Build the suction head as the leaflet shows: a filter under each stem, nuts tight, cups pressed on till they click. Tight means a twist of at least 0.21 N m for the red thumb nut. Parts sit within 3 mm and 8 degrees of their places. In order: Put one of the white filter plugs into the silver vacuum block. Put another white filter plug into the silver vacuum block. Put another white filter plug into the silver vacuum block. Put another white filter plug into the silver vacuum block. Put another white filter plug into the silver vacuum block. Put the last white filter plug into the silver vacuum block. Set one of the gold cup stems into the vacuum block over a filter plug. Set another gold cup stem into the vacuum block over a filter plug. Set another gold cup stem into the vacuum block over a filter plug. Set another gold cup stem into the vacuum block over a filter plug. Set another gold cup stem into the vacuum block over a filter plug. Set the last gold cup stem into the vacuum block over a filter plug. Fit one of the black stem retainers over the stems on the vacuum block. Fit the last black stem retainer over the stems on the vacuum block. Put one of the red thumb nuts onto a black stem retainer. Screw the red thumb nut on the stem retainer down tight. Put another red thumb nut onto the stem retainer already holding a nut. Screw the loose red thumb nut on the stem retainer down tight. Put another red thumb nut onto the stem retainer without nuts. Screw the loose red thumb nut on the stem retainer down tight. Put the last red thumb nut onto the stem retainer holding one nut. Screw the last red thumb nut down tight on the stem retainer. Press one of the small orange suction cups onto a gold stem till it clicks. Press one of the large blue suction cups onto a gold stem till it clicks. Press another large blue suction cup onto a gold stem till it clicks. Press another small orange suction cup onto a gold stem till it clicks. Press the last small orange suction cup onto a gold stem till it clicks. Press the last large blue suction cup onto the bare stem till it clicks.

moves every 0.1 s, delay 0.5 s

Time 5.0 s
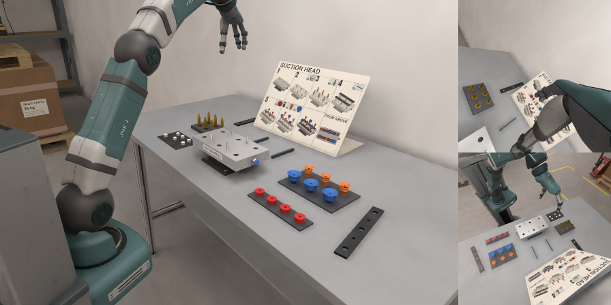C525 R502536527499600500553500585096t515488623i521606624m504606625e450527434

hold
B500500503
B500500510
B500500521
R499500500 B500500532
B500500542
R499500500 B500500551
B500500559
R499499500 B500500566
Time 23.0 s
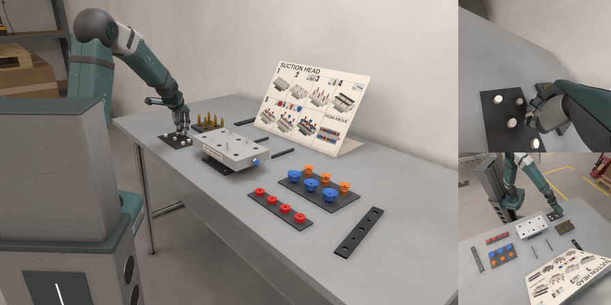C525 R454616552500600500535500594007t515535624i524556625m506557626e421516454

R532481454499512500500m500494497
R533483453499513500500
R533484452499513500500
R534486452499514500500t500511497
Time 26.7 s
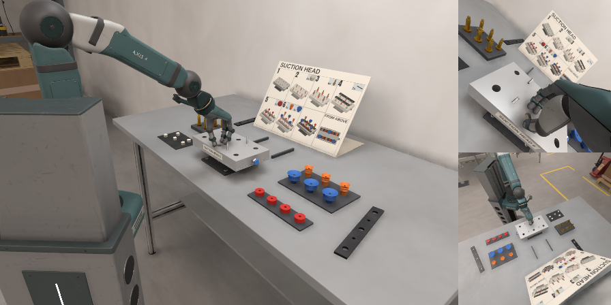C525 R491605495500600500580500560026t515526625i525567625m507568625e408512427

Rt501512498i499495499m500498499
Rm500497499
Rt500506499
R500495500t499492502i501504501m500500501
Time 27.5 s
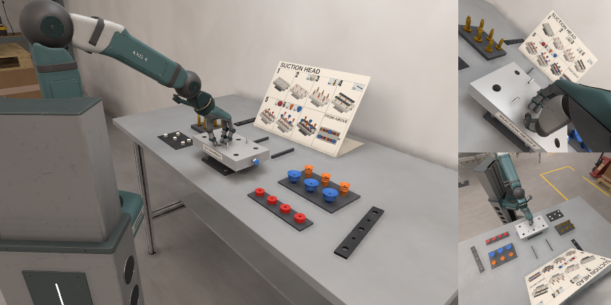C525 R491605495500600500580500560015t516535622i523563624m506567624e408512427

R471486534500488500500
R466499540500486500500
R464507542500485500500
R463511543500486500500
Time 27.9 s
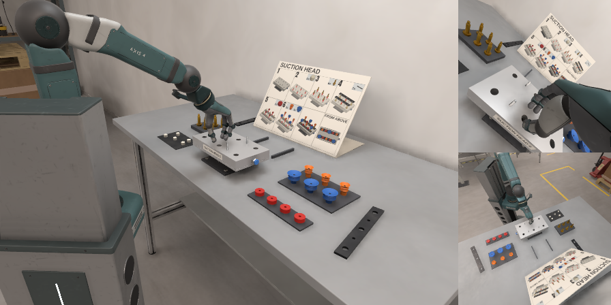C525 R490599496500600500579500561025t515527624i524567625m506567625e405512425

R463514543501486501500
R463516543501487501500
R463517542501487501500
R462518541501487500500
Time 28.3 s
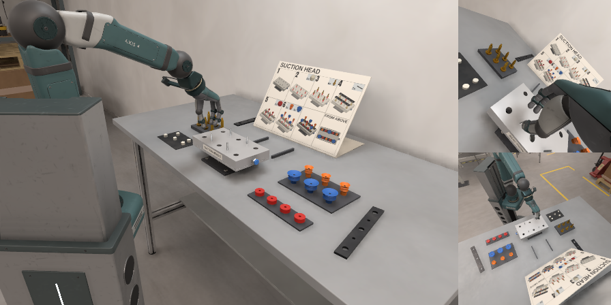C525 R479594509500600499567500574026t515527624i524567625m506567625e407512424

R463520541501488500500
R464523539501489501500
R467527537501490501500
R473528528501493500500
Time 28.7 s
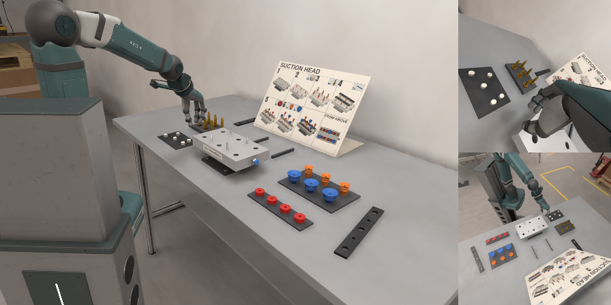C525 R465599526500600499551500586026t515527624i524567625m506567625e412512432

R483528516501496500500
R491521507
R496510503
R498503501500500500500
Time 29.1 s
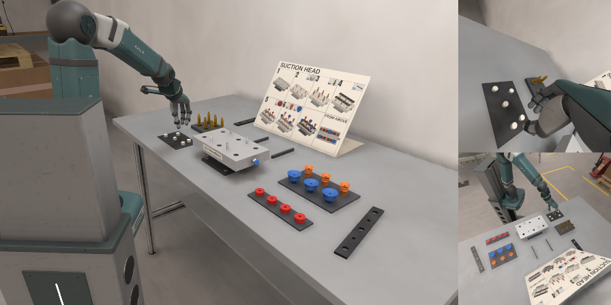C525 R452608542500600499536500593026t515527624i524567625m506567625e417513444

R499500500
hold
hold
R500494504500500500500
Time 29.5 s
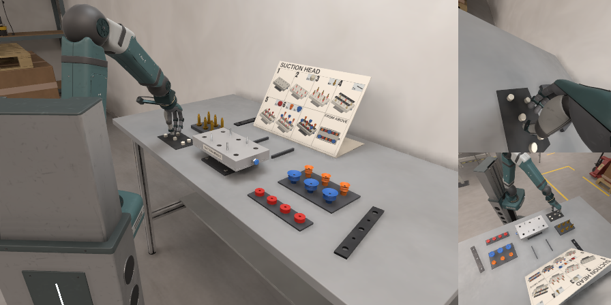C525 R446618548500600500531500595026t515527624i524567625m506567625e418515451

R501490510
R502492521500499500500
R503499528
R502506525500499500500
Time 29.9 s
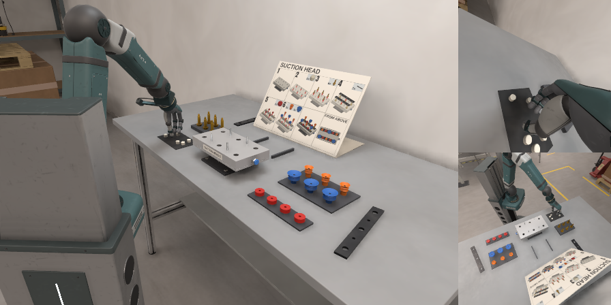C525 R446618548500600500531500595026t515527624i524567625m506567625e418515451

R501509516500499500500
R500507507
hold
hold
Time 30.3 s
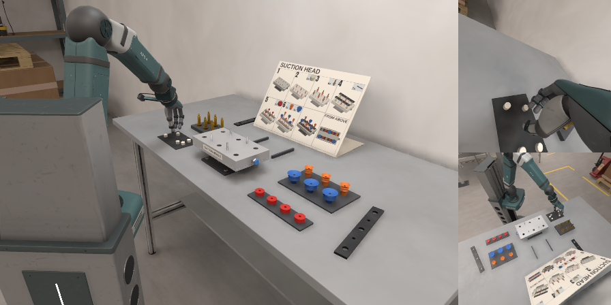C525 R447615556500600500530500596026t515527624i524567625m506567625e419516456

hold
hold
R501506500
R501511499
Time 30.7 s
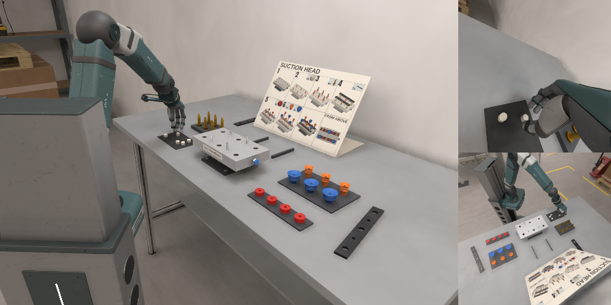C525 R447618560500600500529500596026t515527624i524567625m506567625e421518460

R501512499
R500509500
R500506500
hold
hold
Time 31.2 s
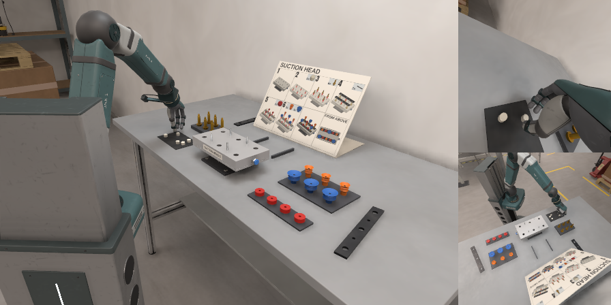C525 R447619560500600500529500596026t515527624i524567625m506567625e421518461

hold
Rt500506500i500495500m500495500
hold
Ri500494500m500495500
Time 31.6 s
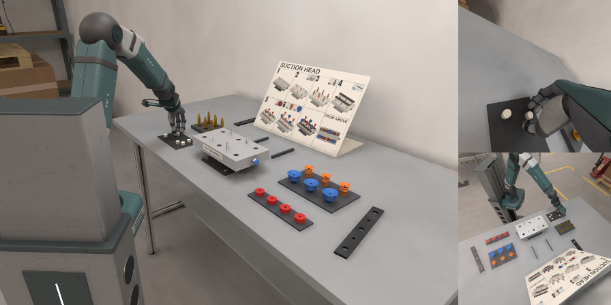C525 R447623560500600500529500596026t515527624i524567625m506567625e421519463

Rt500505500i500494500m500495500
Rt500504500i500494500m500495500
Rt500504500i500494500m500495500
Rt500499500i500499500m500495500
Rt500503499i499498499m500499499
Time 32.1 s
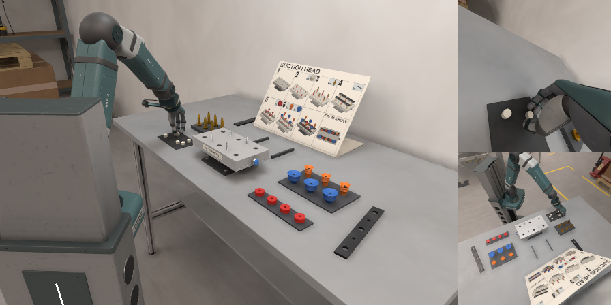C525 R447623560500600500529500596017t515531624i524563626m506563625e421519463

Rt501508497i499496498m500498498
Rt501512496i499495498m500498498
Rt501508498i499496499
hold
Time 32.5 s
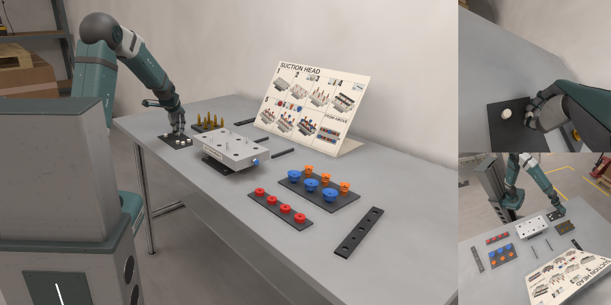C525 R447623560500600500529500596009t515534625i525557626m506558626e421519463

Ri499495498
Rt501508498
hold
R500495500
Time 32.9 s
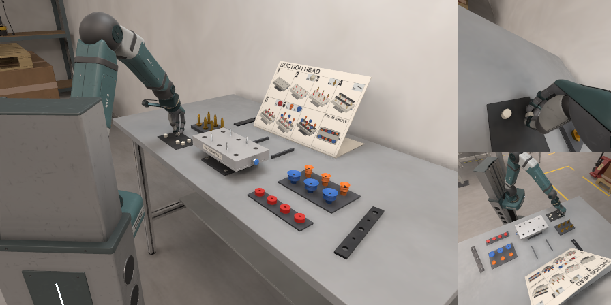C525 R447623560500600500529500596007t515536624i524557626m506558625e421519463

R500486500m500496499
R504478496500501500500
R512474489500503500500t501509497m500496498
R522473480500506500500
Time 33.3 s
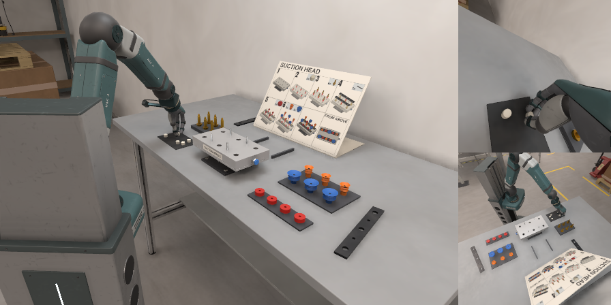C525 R447623560500600500529500596007t515535624i524557625m506558625e421519463

R531475472500509500500
R537478467500510500500t501510497i498494498
R540481465499511500500
R542483464499512500500
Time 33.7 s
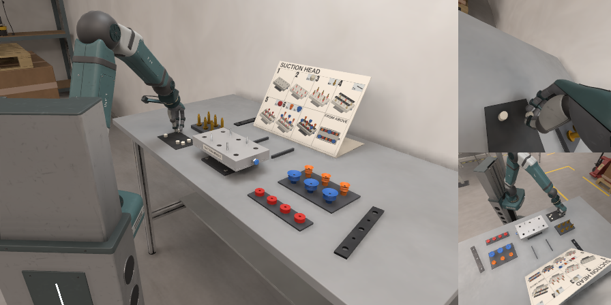C525 R448616559500600500530500595007t515535624i525557625m506558625e420517458

R543484463500512500500
R543485462500512499500
R544486462499512500500
R544487462499513500500
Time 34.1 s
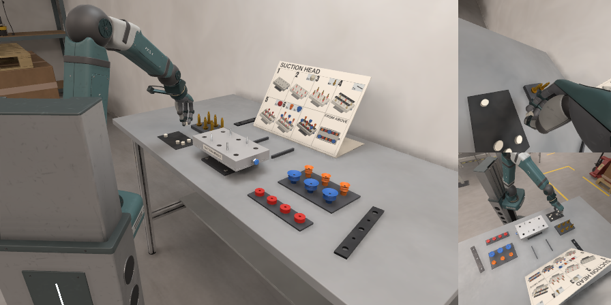C525 R461606547500600501542500591007t515536624i524557625m506558625e419514446

R544488462499513500500
R544490461499513499500
R545493461500513499500
R542502463500512499500
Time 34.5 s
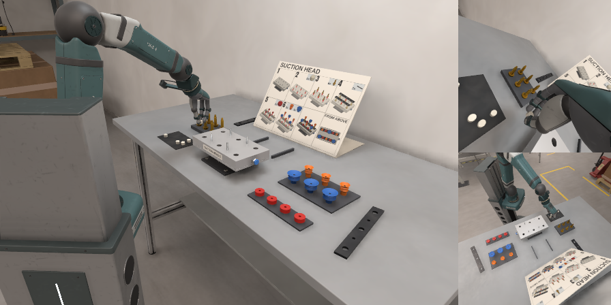C525 R477600533500600501557499582007t515536624i524557625m506558625e418512439

R536514468499510500500
R526522477499507500500
R514523487
R505516495500501499500
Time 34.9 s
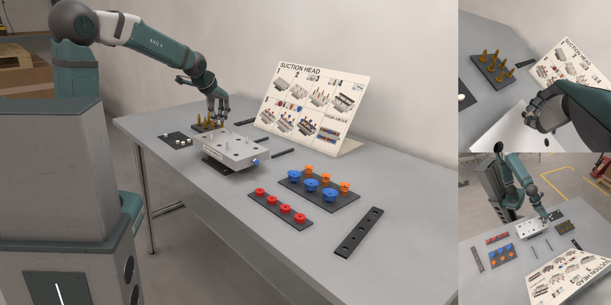C525 R494595518500600500571500570007t515536624i524557625m506558625e418512436

R501507498
hold
hold
hold
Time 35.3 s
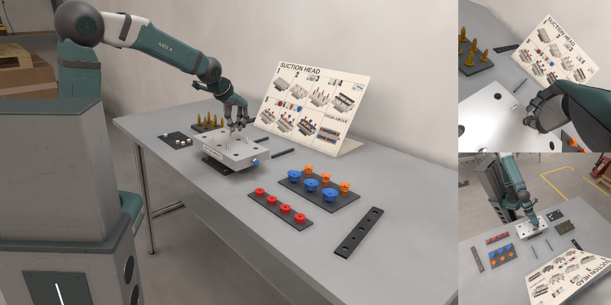C525 R506601507499600500580501560007t515536624i524557625m506558625e422513438

hold
R501501500
hold
R501501500
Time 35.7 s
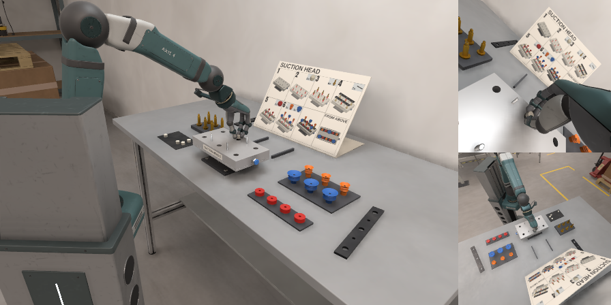C525 R507604506500600500580500560007t515536624i524557625m506558625e422513438

R501501500
R501503500
R500504500
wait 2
Rt501507498i499496499
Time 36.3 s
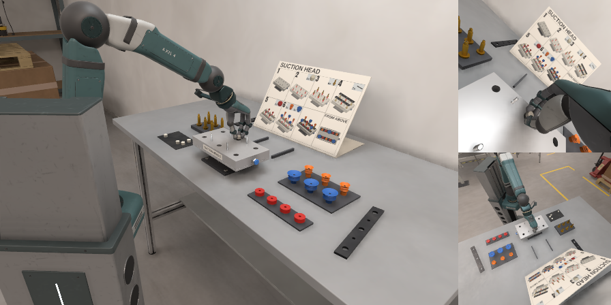C525 R507604506500600500580500560007t515536624i524557625m506558625e423513438

Rt500502500i500499500m500499500
Rt500499500i500501500m500501500
Rt500497500i500503500m500503500
Rt500495500i500505500m500505500
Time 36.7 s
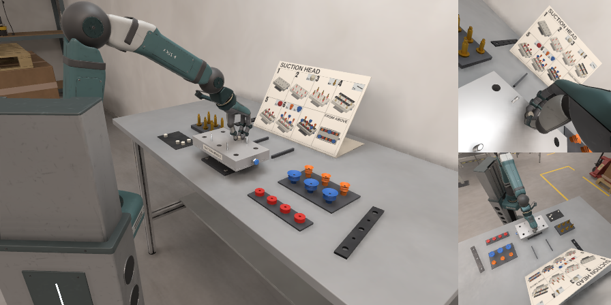C525 R507605506500600500580500560007t515536624i524557625m506558625e423513439

Rt500491500i500510500m500509500
Rt500491500i500510500m500507500
Rt500492500i500509499m500504500
Rt501494500
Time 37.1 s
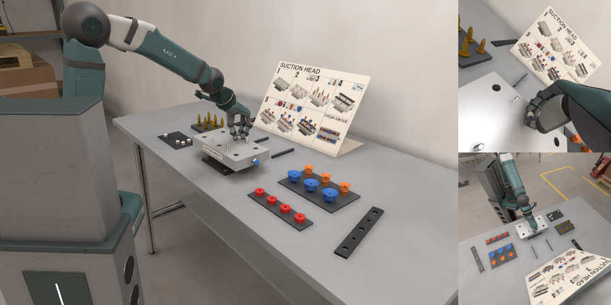C525 R507605506500600500580500560010t515534624i524559626m506559625e423513439

Ri499500500
Rt501498500i500497501
Rt500502500
Ri500501500m500499500
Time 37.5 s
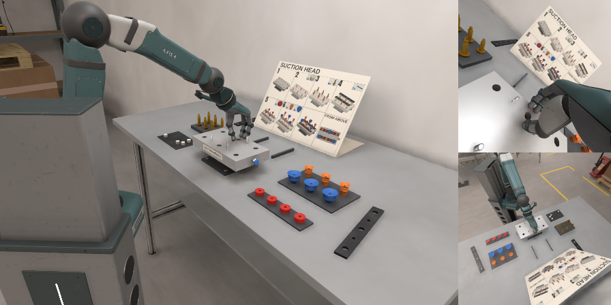C525 R507605506500600500580500560028t515525624i524569625m506567625e423513439

Rt500507499i500499499m500497499
Rt500510499i499497499m500495499
Rt500510498
Ri500497499m500497499
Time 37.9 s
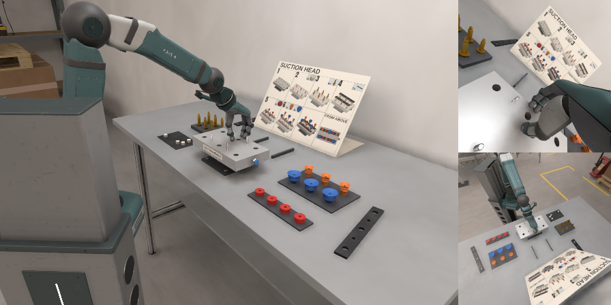C525 R507605506500600500580500560030t516523624i524569626m506568625e423513439

R500498500t500494501i501501501m500504501
R500491500i501501501
R499483501
R491475505500498500500
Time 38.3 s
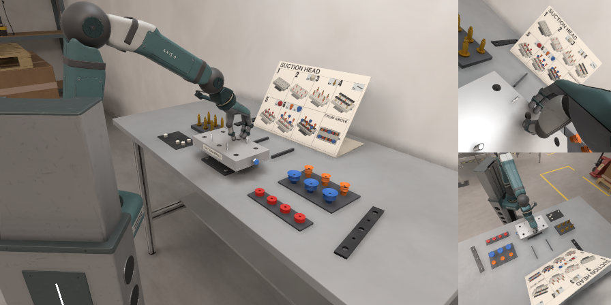C525 R507605506500600500580500560018t516532623i523566625m506563624e423513439

R482473510500495500500
R470481517500492500500
R460494523500490501500
R456504526500489501500
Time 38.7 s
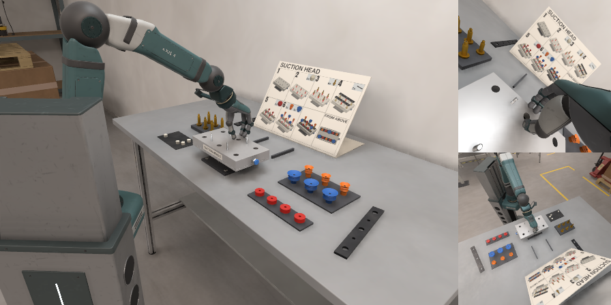C525 R507602506500600500580500560024t515527624i524567625m506567625e422513438

R455508527500488500500
R454512527500488500500
R454514527500488501500
R454516527500488501500
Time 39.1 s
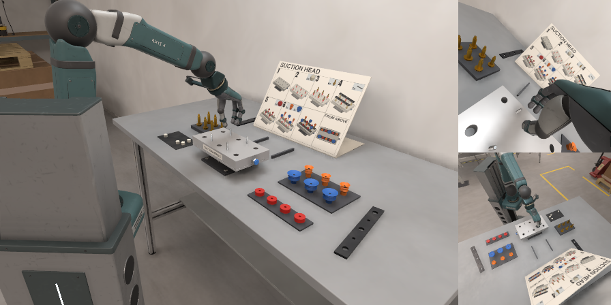C525 R496594512500600500573500568025t515527624i524567625m506567625e416512434

R455517527500488500500
R455519527501488500500
R456521526501488500500
R458524524500489501500
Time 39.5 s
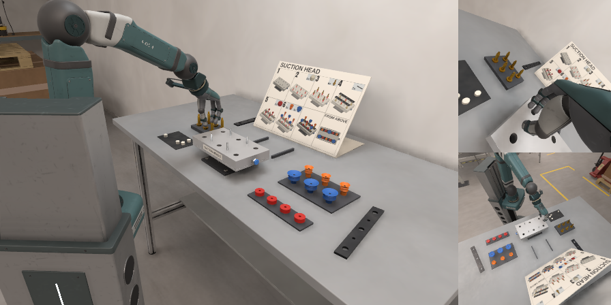C525 R478598523500600500560500580025t515526624i524567625m506567625e414512433

R463527521500490501500
R475527514
R486524507501497500500
R493514503
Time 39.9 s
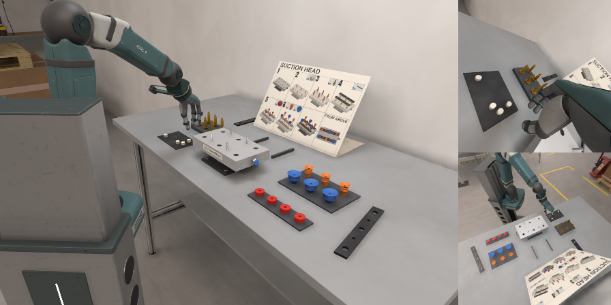C525 R461606533501600500545500589025t515526624i524567625m506567625e415512436

hold
hold
hold
hold
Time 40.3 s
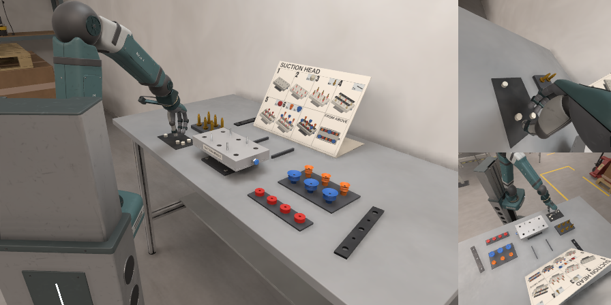C525 R451616539500600500537500593025t515526624i524567625m506567625e417513444

R499506500
R498512500
R498513501
R499509501500500500500
R500505500
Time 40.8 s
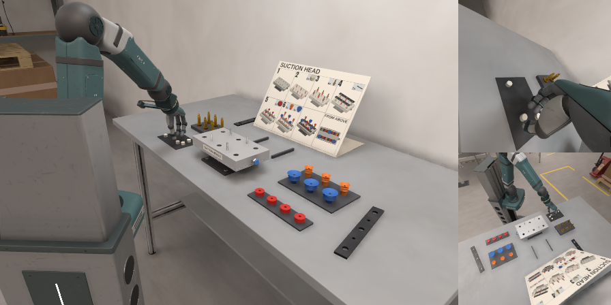C525 R450618539500600500536500593025t515526624i524567625m506567625e417513444

hold
hold
hold
Rt500504500i500495500m500495500
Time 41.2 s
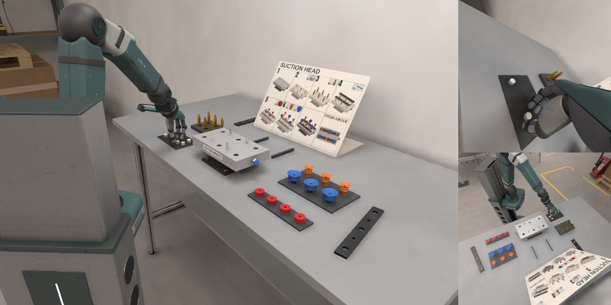C525 R449622539500600500536500593025t515526624i524567625m506567625e418514447

hold
Rt500504500i500495500m500495500
Rt500503500i500495500m500495500
Rt500503500i500495500m500495500
Rt499503500i500494500m500495500
